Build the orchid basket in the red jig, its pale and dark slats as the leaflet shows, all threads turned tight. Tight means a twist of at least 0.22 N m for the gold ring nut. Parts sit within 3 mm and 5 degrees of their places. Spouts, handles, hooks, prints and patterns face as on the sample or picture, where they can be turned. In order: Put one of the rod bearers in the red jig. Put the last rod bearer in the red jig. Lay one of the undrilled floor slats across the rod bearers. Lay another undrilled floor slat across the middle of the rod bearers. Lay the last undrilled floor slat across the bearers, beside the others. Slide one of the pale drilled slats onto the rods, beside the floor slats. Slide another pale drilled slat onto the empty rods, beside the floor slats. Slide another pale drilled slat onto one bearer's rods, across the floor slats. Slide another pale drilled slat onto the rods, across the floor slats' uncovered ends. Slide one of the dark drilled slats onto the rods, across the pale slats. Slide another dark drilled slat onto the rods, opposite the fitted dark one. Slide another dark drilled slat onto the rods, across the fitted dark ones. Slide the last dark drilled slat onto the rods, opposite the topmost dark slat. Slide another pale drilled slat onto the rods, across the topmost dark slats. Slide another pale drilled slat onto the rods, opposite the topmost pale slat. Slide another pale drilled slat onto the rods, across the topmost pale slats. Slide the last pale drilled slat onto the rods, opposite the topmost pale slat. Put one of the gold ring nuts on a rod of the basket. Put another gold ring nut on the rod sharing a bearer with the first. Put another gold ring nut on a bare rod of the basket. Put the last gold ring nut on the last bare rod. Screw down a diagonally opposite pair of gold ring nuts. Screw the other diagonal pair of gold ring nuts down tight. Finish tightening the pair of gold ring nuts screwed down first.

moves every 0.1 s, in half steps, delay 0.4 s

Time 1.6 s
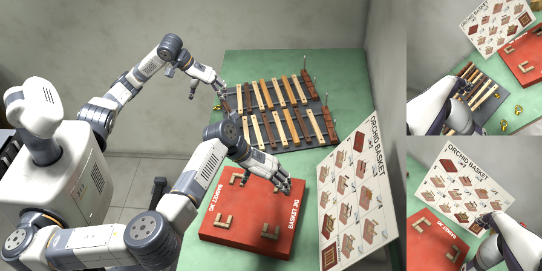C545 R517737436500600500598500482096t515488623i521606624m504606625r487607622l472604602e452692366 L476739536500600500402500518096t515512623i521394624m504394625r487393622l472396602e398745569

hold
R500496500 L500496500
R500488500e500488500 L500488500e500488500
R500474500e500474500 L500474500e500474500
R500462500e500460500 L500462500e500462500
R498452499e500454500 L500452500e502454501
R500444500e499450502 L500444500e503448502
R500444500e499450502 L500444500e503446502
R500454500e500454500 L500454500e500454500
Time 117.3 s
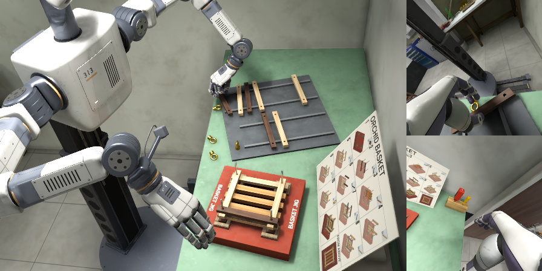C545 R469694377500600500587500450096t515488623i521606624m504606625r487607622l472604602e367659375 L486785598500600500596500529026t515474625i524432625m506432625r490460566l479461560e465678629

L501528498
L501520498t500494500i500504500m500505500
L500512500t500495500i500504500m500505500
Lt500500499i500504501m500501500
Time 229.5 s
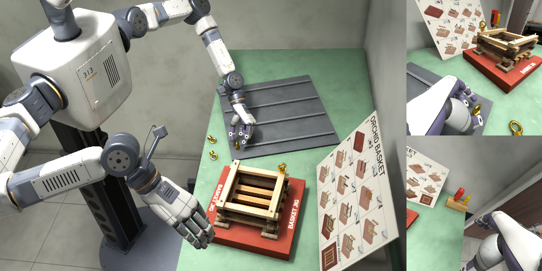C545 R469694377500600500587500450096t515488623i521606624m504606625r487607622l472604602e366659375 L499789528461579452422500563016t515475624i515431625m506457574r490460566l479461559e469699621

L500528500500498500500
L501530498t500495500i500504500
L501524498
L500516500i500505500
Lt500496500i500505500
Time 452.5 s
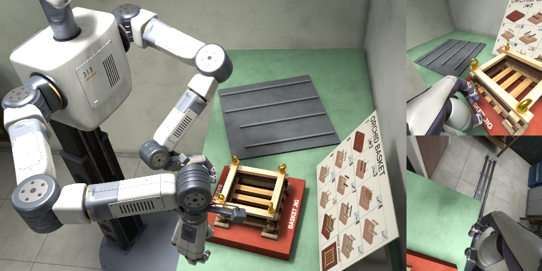C545 R476725382516588545457547423023t515528625i524565626m507566625r490540566l479539559e397671380 L473769462536588470441496419023t515473625i523434625m507435625r490460566l479461559e487687506

hold
hold
L494488503t500506500i500495500m500494500e504508509
L484474507i500494500e504516514
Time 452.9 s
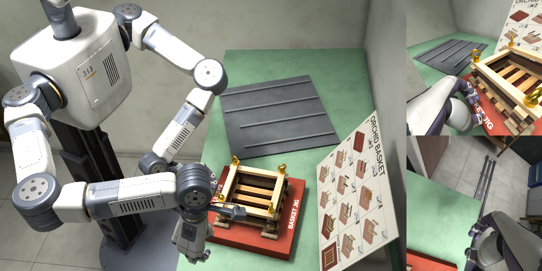C545 R476725382516588544457547423023t515528625i524565626m507566625r490540566l479539559e397671380 L472776463541587471443500418023t515473625i523434625m507435625r490460566l479461559e484697507

L473454510e506524522
L466438510e506496506
L462418513e507446481
L462404513e506402462
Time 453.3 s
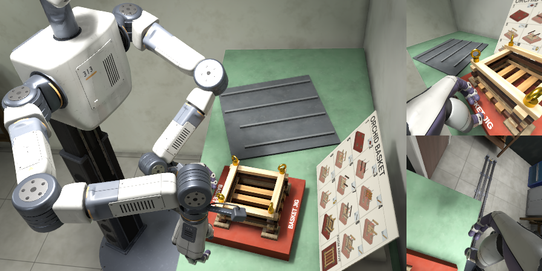C545 R476725382516588545457547423023t515528625i524565626m507566625r490540566l479539559e397671380 L472776463541587471443500418025t515474625i523433625m507433625r490460566l479461559e484697508

L468400511e501390462
L473400510e500398472
L480408507e498412483
L485422505e496422486
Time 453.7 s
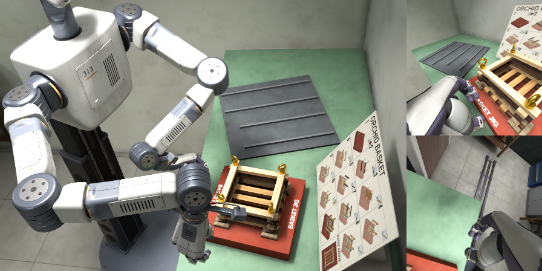C545 R477725382516588545457547423023t515528625i524565626m507566625r490540566l479539559e397671380 L466764465540587471443499418035t515478624i523428625m507429625r490460566l479461559e486696509

L493444505e495442493
L496466502e496462495
L498482499e500484500
Le500498500
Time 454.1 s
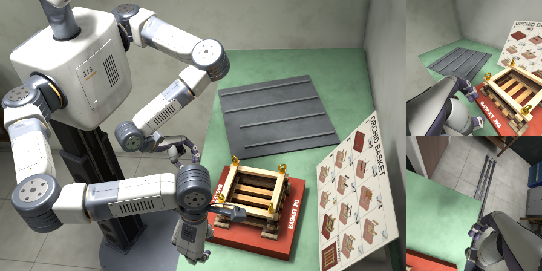C545 R476725382516588545457547423023t515528625i524565626m507566625r490540566l479539559e397671380 L461745467541587471443499418035t515478624i523428625m507429625r490460566l479461559e486676503

hold
L502498501
hold
hold
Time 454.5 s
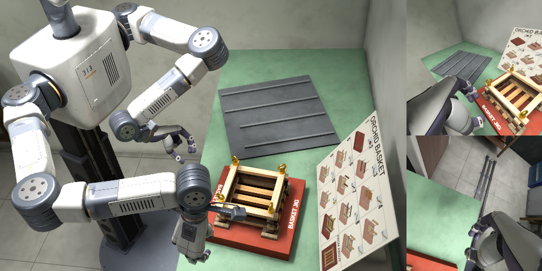C545 R477725382516588545457547423023t515528625i524565626m507566625r490540566l479539559e397670380 L460737467541587471443499418035t515478624i523428625m507429625r490460566l479461559e485668502

hold
hold
hold
hold
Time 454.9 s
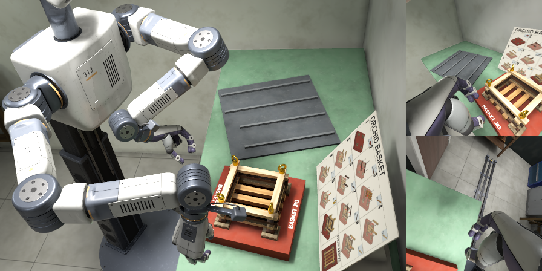C545 R477725382516588545457547423023t515528625i524565626m507566625r490540566l479539559e397671380 L460736467541587471443499418035t515478624i523428625m507429625r490460566l479461559e485668502

hold
hold
hold
hold
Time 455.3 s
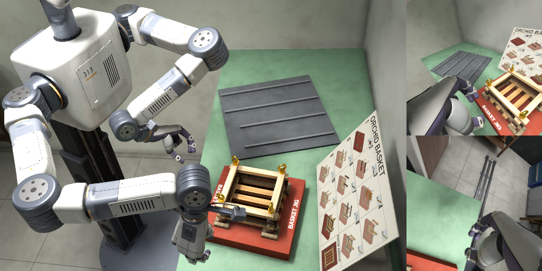C545 R476725382516588545457547423023t515528625i524565626m507566625r490540566l479539559e397671380 L460737467541587471443499418035t515478624i523428625m507429625r490460566l479461559e485668502

hold
hold
hold
hold
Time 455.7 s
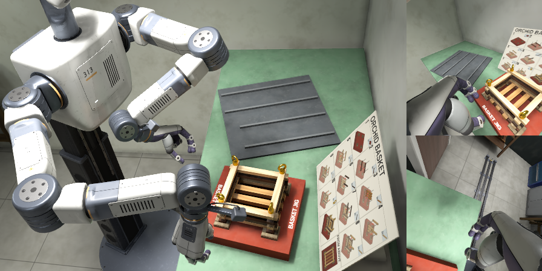C545 R476725382516588545457547423023t515528625i524565626m507566625r490540566l479539559e397671380 L460737467541587471443499418035t515478624i523428625m507429625r490460566l479461559e485668502

done
